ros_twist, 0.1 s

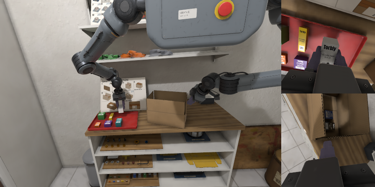R 251 -35 192, 50 37 -78, 86 -9 50, 0. L 358 465 92, 5 0 -100, 24 -97 1, 36. Base. Camera -547 89 545, 92 21 -34, 20 -98 -7

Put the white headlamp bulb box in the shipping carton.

right_twist: {linear: {x: 0.000, y: 0.000, z: 0.000}, angular: {x: 0.00, y: 0.00, z: 0.00}}
right_gripper: {position: 0.000}
left_twist: {linear: {x: 0.029, y: -0.153, z: 0.152}, angular: {x: -0.10, y: -0.74, z: 0.98}}
left_gripper: {position: 0.026}
cmd_vel: {linear: {x: 0.000, y: 0.000}, angular: {z: 0.00}}
